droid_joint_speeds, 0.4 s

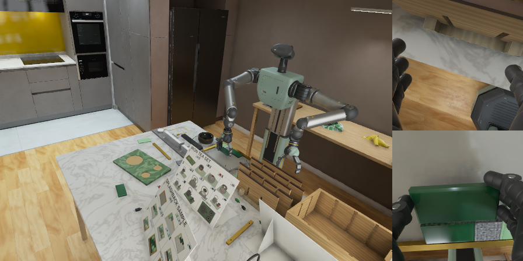R joints 87 -3 -116 61 -67 9 -115, 579 22 80, 1 -2 -100, 3 -100 2, 98, tips 0 -61 145, 23 37 146, 0 55 147, -23 54 146. L joints 97 86 -118 125 -62 -35 -135, 436 463 144, 36 23 -90, 23 -96 -15, 114, tips 0 66 145, 23 -65 146, 0 -65 147, -23 -64 147. Torso joints 892. Base. Camera 1741 1121 1080, -55 -69 -47, -80 59 7

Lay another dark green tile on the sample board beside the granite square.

[-0.04, 0.16, 0.04, 0.43, 0.05, -0.24, 0.20, 0.34, 0.000, 0.000, 0.000, 0.000, 0.000, 0.000, 0.000, 0.000, 0.000, 0.000, 0.000, 0.000, 0.00, 0.00, 0.00, 0.00, 0.00, 0.00, 0.00, 0.10, 0.000, 0.000, 0.000, 0.000, 0.000, 0.000, 0.000, 0.000, 0.000, 0.000, 0.000, 0.000, 0.000, 0.000, 0.000, 0.000]
